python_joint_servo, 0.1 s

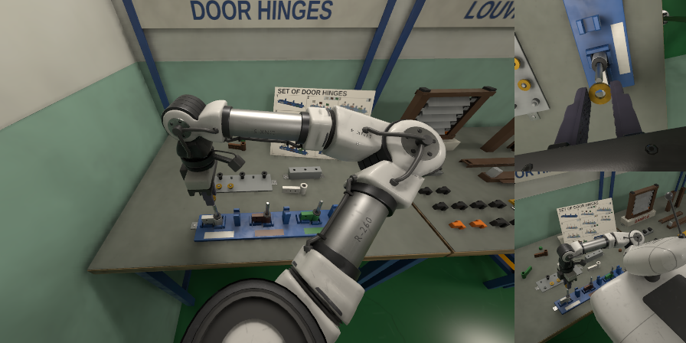R joints 53 110 -67 131 -60 93 -7, 542 108 153, 0 0 -100, -100 0 0, 23. Torso joints 573. Base. Camera 252 -4 519, 72 -3 -69, -4 -100 0
arm.servo_j([0.918, 1.925, -1.173, 2.285, -1.050, 1.618, -0.119])
arm.gripper.move(0.023)
torso.move(0.573)
base.move(0.000, 0.000, 0.000)

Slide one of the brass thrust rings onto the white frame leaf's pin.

arm.servo_j([0.916, 1.907, -1.218, 2.310, -1.093, 1.588, -0.112])
arm.gripper.move(0.020)
